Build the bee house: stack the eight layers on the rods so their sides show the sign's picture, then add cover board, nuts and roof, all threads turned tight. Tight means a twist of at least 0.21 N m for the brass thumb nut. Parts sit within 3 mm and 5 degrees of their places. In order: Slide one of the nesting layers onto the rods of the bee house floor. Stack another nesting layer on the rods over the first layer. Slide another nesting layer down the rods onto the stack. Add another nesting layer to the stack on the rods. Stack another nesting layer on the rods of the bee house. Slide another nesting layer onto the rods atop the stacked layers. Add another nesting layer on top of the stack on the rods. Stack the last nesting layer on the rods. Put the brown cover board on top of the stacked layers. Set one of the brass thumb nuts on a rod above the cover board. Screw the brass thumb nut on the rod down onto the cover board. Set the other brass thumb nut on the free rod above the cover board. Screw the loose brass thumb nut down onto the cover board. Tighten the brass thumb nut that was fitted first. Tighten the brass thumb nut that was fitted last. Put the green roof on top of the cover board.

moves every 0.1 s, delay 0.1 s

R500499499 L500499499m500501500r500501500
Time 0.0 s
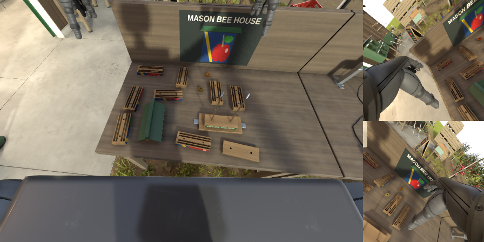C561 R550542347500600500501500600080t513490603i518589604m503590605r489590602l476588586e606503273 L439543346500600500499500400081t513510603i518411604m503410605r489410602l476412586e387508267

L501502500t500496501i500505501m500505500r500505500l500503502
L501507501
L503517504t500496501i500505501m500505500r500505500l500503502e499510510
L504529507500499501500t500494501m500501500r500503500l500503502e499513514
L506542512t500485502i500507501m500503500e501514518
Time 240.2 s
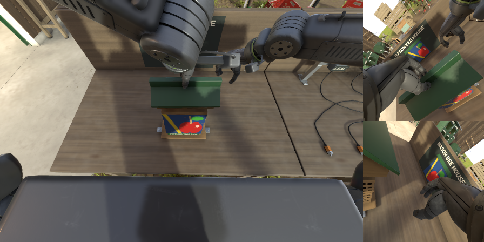C562 R539584342501600500437500577041t512512605i520566605m505566605r492533555l482533550e614527280 L503563316500600499498499400012t513472604i520448605m506448605r491465547l482465542e433487286

hold
hold
hold
L498499499
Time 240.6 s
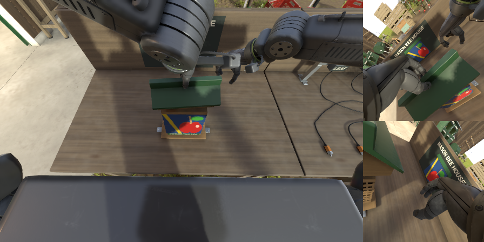C561 R539584342501600500437500577041t512512605i520566605m505566605r492533555l482533550e614527281 L503563316500600499498499400011t514472604i519447605m505448604r491464547l482465542e433487286

L497499499
Lt500486496i500506499
hold
hold
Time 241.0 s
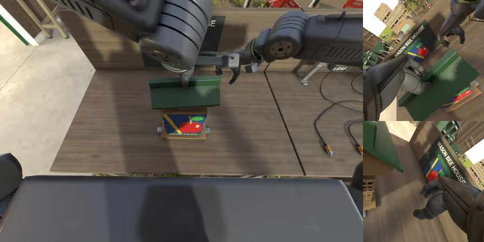C561 R539584342501600500437500577041t512512605i520566605m505566605r492533555l482533550e614527280 L502563316500600499498499400011t514472604i520447605m505448604r491464547l482465542e433487286

hold
hold
L499502498501501500500
L500506498501503500500
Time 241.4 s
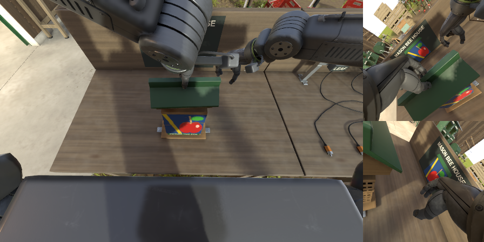C561 R539584342501600500437500577041t512512605i520566605m505566605r492533555l482533550e614527281 L502563316500600499498499400011t514472605i520447605m505448604r491464547l482465542e433487286

L500511497500505500500
L500514497500505500500t499486495
L499514497500504500500
L499513498
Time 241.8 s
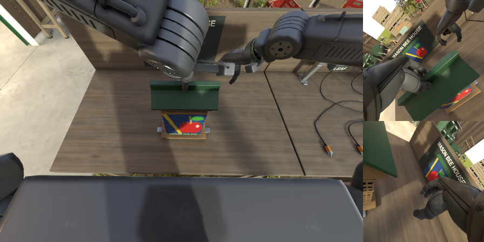C561 R539584342501600500437500577041t512512605i520566605m505566605r492533555l482533550e614527281 L502566315500600500494500400011t514472605i520447605m505448604r491464547l482465542e433488287

L499508498
hold
hold
hold
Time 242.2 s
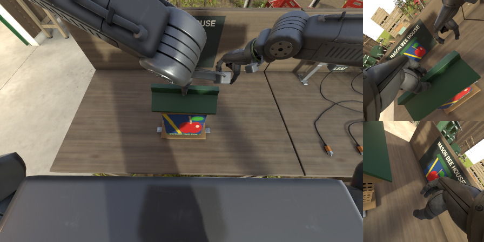C562 R539584342501600500437500577041t512512605i520566605m505566605r492533555l482533550e614527280 L502570315500600500492500400011t513472605i520447605m505448604r491464547l482465542e434489289

hold
L499500498500499500500
L500501498500498500500
L500503498
L500505498500498500500
L500507498
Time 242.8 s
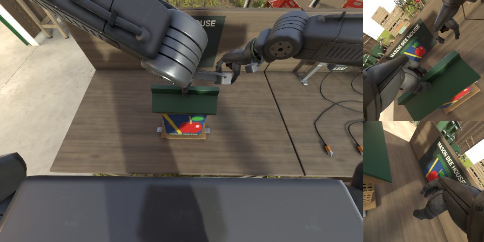C561 R539584342501600500437500577041t512512605i520566605m505566605r492533555l482533550e614527280 L503570315500600500494500400011t513472605i520447605m505448604r491464547l482465542e435489289

L499508498
L499506499
hold
hold
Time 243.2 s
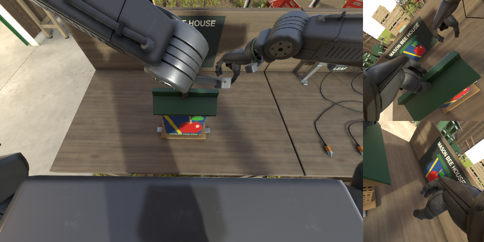C561 R539584342501600500437500577041t512512605i520566605m505566605r492533555l482533550e614527280 L503572315500600500495500400011t513472605i520447605m505448605r491464547l482465542e436490290

hold
R503498499 Lt500489496i499504499m500506498
R508496499499500501500 Lt500496499i500501500m500502499
R517493499 Lt500501500i500499500m500499500
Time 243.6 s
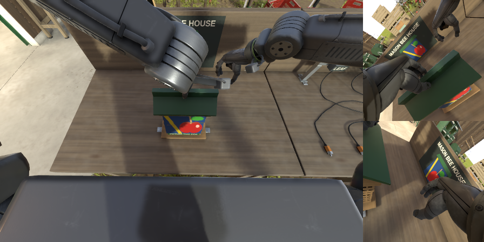C561 R540584342501600500437500577041t512512605i520566605m505566605r492533555l482533550e614527280 L503573315500600500495500400012t513472604i520447605m505448605r491464547l482465542e436490291

R525491499 Lt500501500i500499500m500499500
R531489499 Lt500502500i500498500m500498500
R533488498e514504477 Lt500502500i500497500m500498500
R528489498e510503482 Lt500507500i500494500m500494500r500501501l500500501
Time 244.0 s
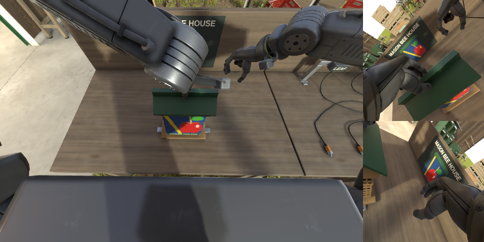C561 R546582342500600499437500577041t512512605i520566605m505566605r492533555l482533550e617529276 L503573315500600500495500400015t513474605i520446605m505446605r491464547l482465542e436490291

R520492499 Lt500511500i500491500m500490500r500502503l501502502
R511495499 L498495499t500509500i500493500m500493500r500502505l500501503e500497496
L498490499m500496500l500501505
L497479499l500501504
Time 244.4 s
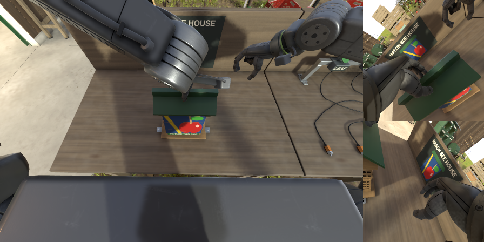C561 R554579342500600499437500577041t512512605i520566605m505566605r492533555l482533550e620530271 L503572315500600500495500400034t513484605i520437605m505437605r492466551l482466545e436490290

L495468499r500500502
L487457499l501501502
L478449499r500500502
L472444499r500500502e457494471
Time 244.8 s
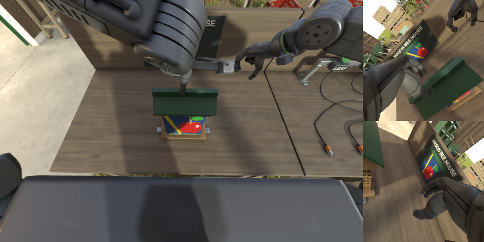C561 R554579342500600499437500577041t512512605i520566605m505566605r492533555l482533550e620530270 L501564315500600500495500400036t513485605i520436605m505437605r492466553l482467548e431487286

L469443499
L471447499r500500501l500499501
L474454499
L480466499
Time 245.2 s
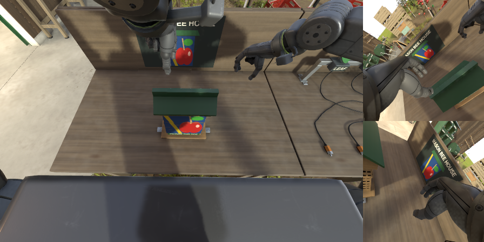C561 R554579342500600499437500577041t512512605i520566605m505566605r492533555l482533550e621530270 L492546315500600500495500400036t513485605i520436605m505437605r492466555l482467550e419486278

L486476499
hold
L496493498
hold
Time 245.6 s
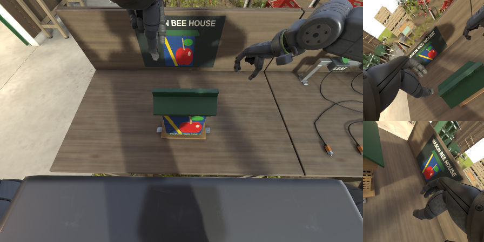C561 R554579342500600499437500577041t512512605i520566605m505566605r492533555l482533550e620530270 L488538315500600500495500400036t513485605i520436605m505437605r492466555l482467550e412487274

hold
hold
hold
hold
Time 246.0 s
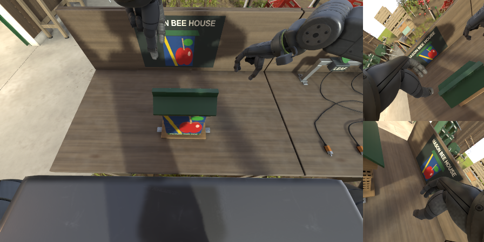C561 R554579342500600499437500577041t512512605i520566605m505566605r492533555l482533550e620530270 L488538315500600500495500400036t513485605i520436605m505437605r492466555l482467550e412487274

hold
R499499499
hold
hold
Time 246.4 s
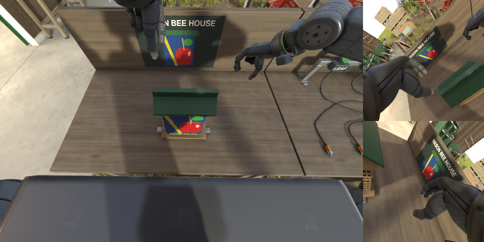C561 R554579342500600499437500577041t512512605i520566605m505566605r492533555l482533550e620530270 L488538315500600500495500400036t513485605i520436605m505437605r492466555l482467550e412487274

done
